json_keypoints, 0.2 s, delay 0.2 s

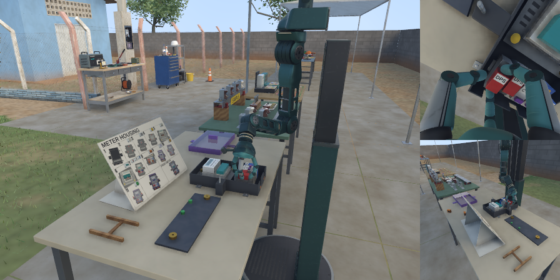R 205 289 72, 0 11 -99, 0 -99 -11, 36, tips 0 -16 146, 27 16 152, -28 16 152. Base. Camera -50 1389 646, 33 -88 -34, -94 -35 0
{"arm": {"points": [205.4, 275.8, 191.4, 205.1, 316.7, 75.1, 205.2, 260.5, 69.1], "thumb": [0.0, -15.7, 145.9], "index": [27.4, 15.8, 151.6], "middle": [-27.9, 16.1, 151.6]}, "base": [0.0, 0.0, 0.000]}

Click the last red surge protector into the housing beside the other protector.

{"arm": {"points": [205.3, 275.7, 186.3, 205.1, 309.3, 69.3, 205.2, 267.9, 64.8], "thumb": [0.0, -14.9, 145.5], "index": [4.7, 2.6, 140.7], "middle": [-5.0, 2.8, 141.4]}}
